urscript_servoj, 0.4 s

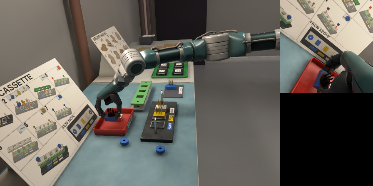R joints 82 19 -79 48 57 -61 39, 784 -113 914, -1 0 -100, 100 -7 -1, 39, tips 15 19 124, 23 73 125, 6 73 125, -10 42 56, -22 41 51. Torso joints 655. Base. Camera 542 588 1325, 16 -90 -42, -99 -13 -9
servoj([1.4267, 0.3263, -1.3834, 0.8424, 0.9908, -1.0567, 0.6726])
rq_move(151)
set_thumb([0.015, 0.019, 0.124])
set_index([0.023, 0.073, 0.125])
set_middle([0.006, 0.073, 0.125])
set_ring([-0.010, 0.042, 0.056])
set_little([-0.022, 0.041, 0.051])
set_torso([0.655])
set_base([0.000, 0.000, 0.0000])

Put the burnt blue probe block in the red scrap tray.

servoj([1.4059, 0.3226, -1.3846, 0.8318, 0.9781, -1.0347, 0.6759])
rq_move(191)
set_thumb([0.016, 0.037, 0.121])
set_index([0.022, 0.064, 0.123])
set_middle([0.006, 0.065, 0.122])
set_ring([-0.011, 0.042, 0.056])
set_little([-0.021, 0.041, 0.051])
set_base([0.000, 0.000, 0.0005])
